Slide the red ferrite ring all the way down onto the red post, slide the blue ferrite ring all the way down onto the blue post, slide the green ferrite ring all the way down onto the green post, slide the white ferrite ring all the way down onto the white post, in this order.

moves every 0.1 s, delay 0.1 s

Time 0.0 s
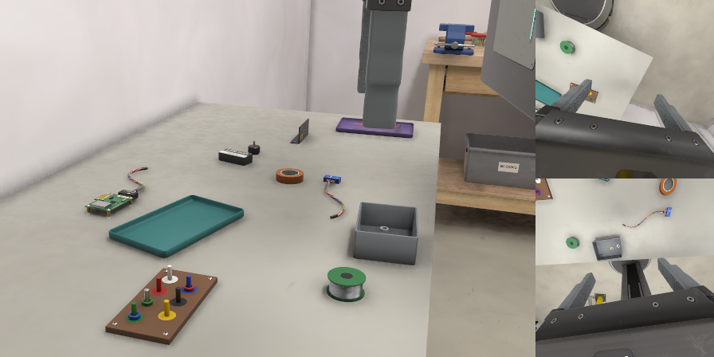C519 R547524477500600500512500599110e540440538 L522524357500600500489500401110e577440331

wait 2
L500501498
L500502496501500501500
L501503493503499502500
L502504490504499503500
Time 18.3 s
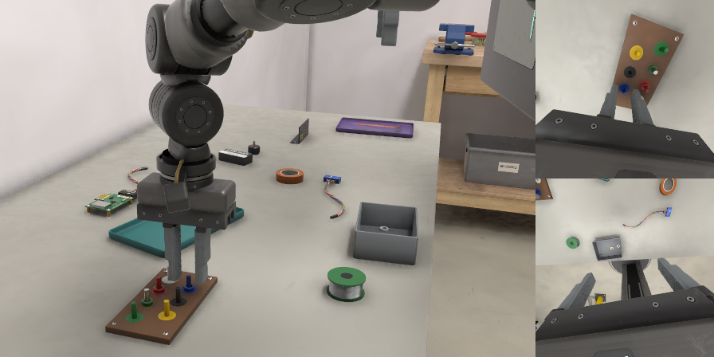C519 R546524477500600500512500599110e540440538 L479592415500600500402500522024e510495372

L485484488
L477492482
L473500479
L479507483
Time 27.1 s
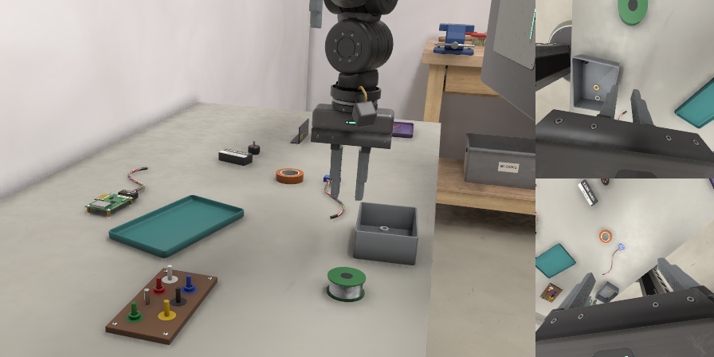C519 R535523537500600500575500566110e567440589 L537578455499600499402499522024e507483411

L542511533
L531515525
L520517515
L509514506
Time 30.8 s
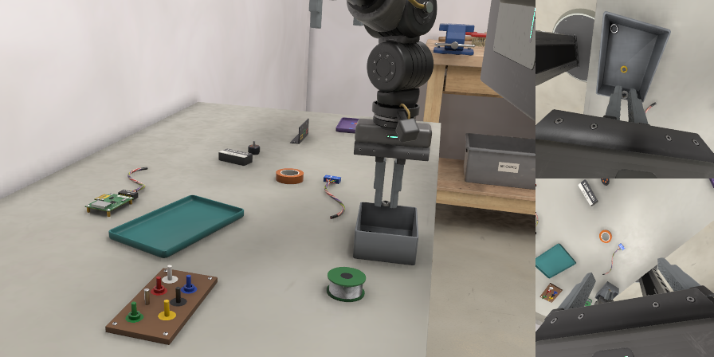C519 R535524537500600500575500566110e567440589 L549583465500600500402500522012e509488429

L465481479
L454488472
L448495469e495491441
L446498468
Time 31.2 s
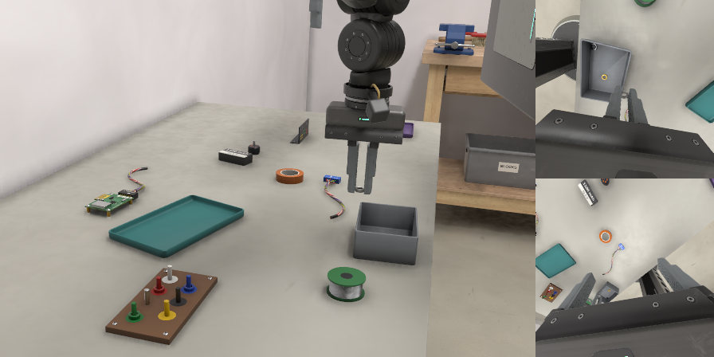C519 R535524537500600500575500566110e567440589 L536578457500600500402500522012e507483414

L447499469
L447500469
L448500469
L448500469
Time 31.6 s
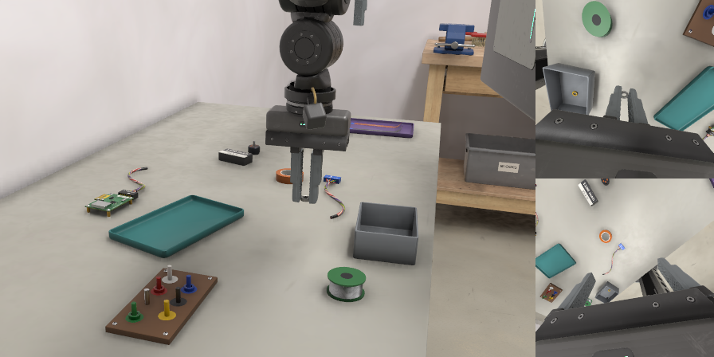C519 R535524537500600500575500566110e567440589 L514578445500600500402500522012e507482393

L447499468e506496473
L447499469
L448501470
L449504470
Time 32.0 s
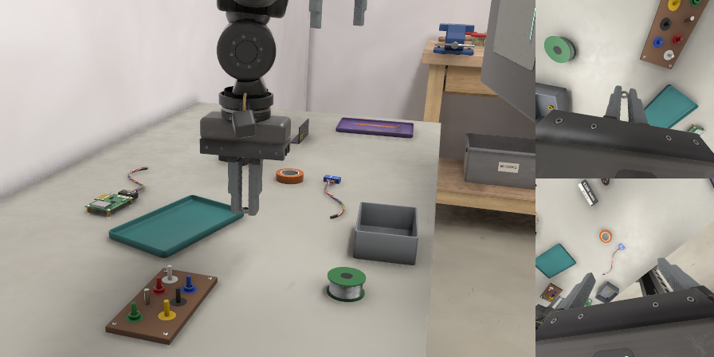C519 R535524537500600500575500566110e567440589 L493577433500600500402500522012e509482381

L450512471
L455520473
L468526481
L483527490
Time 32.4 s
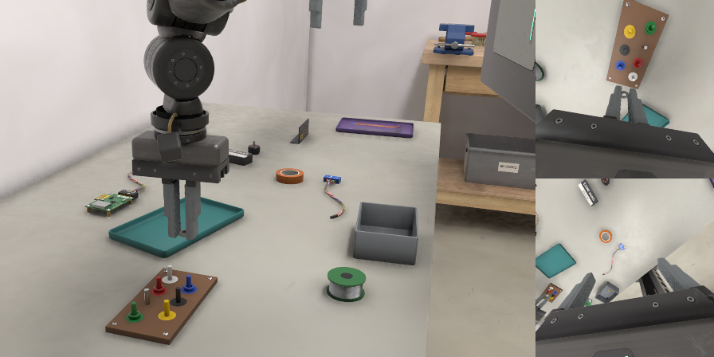C519 R535524537500600500575500566110e567440589 L474583422501600500402501522012e509485379

L494520497
L499512500e499504502
hold
hold
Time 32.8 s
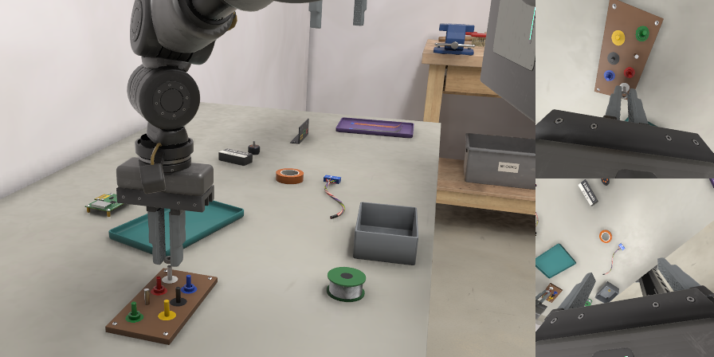C519 R535524537500600500575500566110e567440589 L471590420500600500402500522012e508491381

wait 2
L500501500
hold
L500503501
L500504501
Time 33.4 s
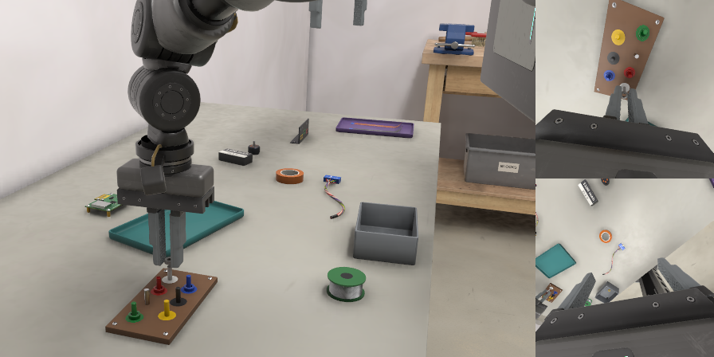C519 R535524537500600500575500566110e567440589 L471590421500600500402500522012e508491381

L500506500
L500506499
L500506500
L500505500
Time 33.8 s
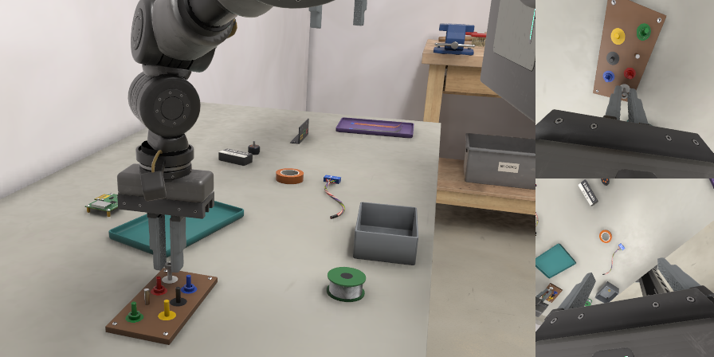C519 R535524537500600500575500566110e567440589 L471592421500600500402500522012e508492381

L500505500
L500506500
L500506500
L500506500
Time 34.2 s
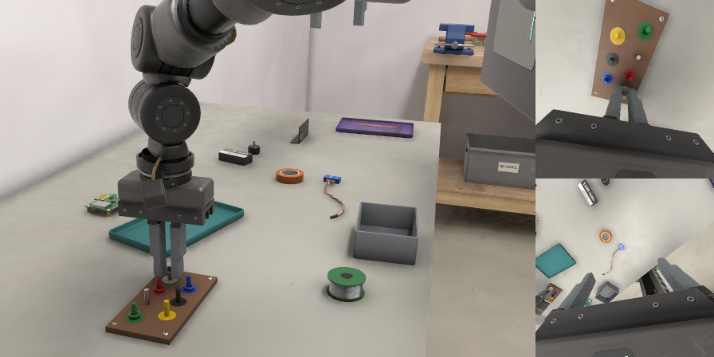C519 R535524537500600500575500566110e567440589 L471595421500600500402500522012e507494382

L500505500
hold
hold
L501500500500500500511
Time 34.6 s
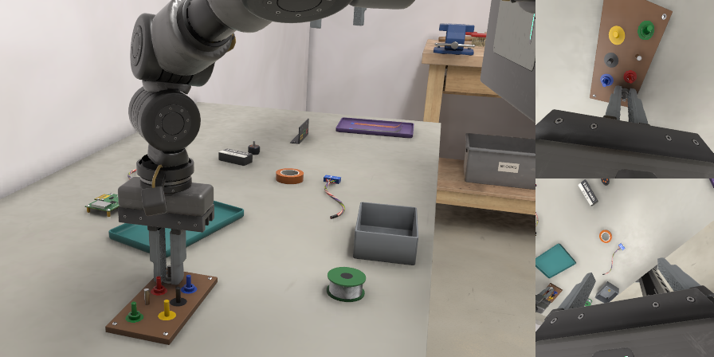C519 R535524537500600500575500566110e567440589 L471596421500600500402500522013e507495382

hold
hold
L500500500
L500499500
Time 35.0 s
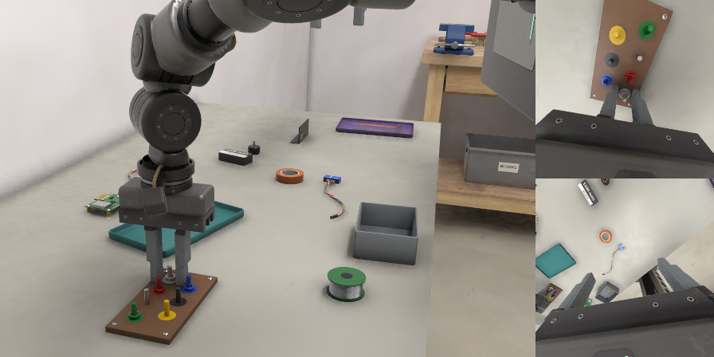C519 R535524537500600500575500566110e567440589 L472597421500600500402500522024e507495382

L500495500
L500490500
L500484500
L500479500
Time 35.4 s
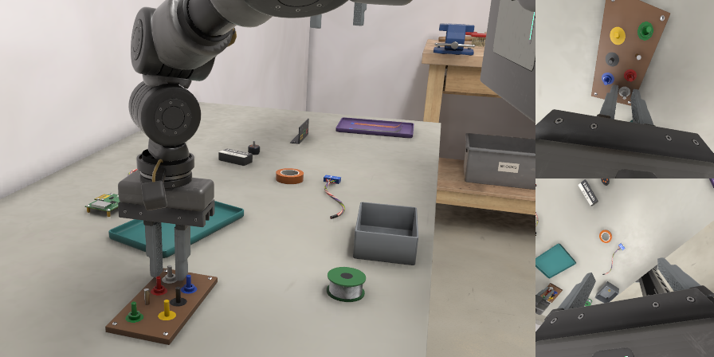C519 R535524537500600500575500566110e567440589 L472594421500600500402500522024e507494382

L502472501
L506467502500500500540
L514462504500500500540
L521462506500500500540e507472490
